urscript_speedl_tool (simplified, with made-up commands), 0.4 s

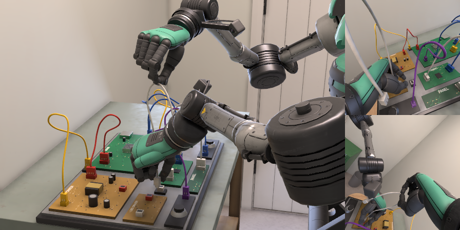R -36 254 915, -34 87 -36, -37 -47 -80, 0, tips 18 38 107, 20 51 108, 6 44 67, -10 41 59, -22 41 54. L -31 443 922, 7 92 38, 98 1 -21, 0, tips 15 -36 124, 16 -55 126, 7 -43 74, -10 -40 66, -21 -39 59. Base. Camera 514, 0 32 95, 100 0 0

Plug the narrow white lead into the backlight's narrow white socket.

right: speedl(in_tool([-0.004, -0.010, 0.003, 0.00, 0.00, 0.00]), a=5)
right: rq_move(255)
right: set_thumb([0.000, 0.000, 0.000])
right: set_index([0.000, 0.000, 0.000])
right: set_middle([0.000, 0.000, 0.000])
right: set_ring([0.000, 0.000, 0.000])
right: set_little([0.000, 0.000, 0.000])
left: speedl(in_tool([0.006, 0.000, 0.007, 0.01, -0.03, -0.06]), a=5)
left: rq_move(255)
left: set_thumb([0.000, -0.011, 0.000])
left: set_index([0.003, 0.012, -0.001])
left: set_middle([0.000, 0.000, 0.000])
left: set_ring([0.000, 0.000, 0.000])
left: set_little([0.000, 0.000, 0.000])
set_base([0.000, 0.000, 0.000])
